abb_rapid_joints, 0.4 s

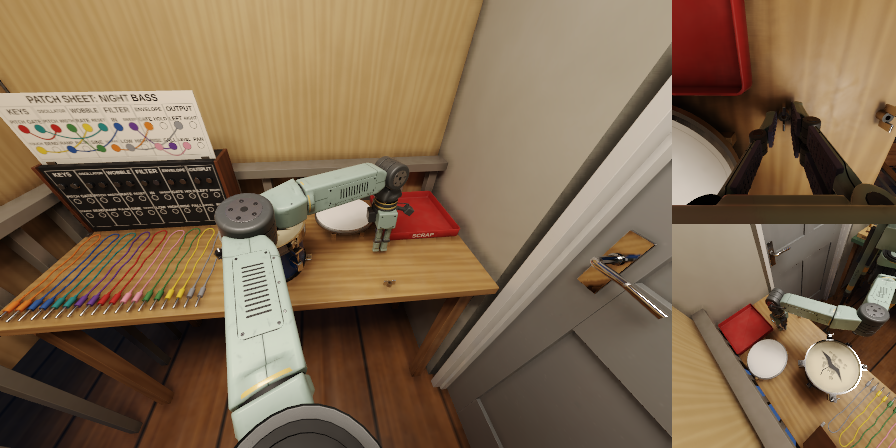R joints -12 101 91 88 80 89 25, 701 -300 32, 0 0 -100, -98 18 0, 18. Torso joints 612. Head -16 39. Camera 238 -24 533, 75 -21 -63, -28 -96 0
MoveAbsJ [-12.3,100.5,91.0,88.3,79.5,89.3,24.8], vmax, fine, tool0;
g_MoveTo 18.0;
Set_torso [612.0];
Set_head [-16.0,39.0];

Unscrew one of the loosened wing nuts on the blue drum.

MoveAbsJ [-14.6,103.8,87.6,87.4,76.4,92.9,24.7], vmax, fine, tool0;
g_MoveTo 21.0;
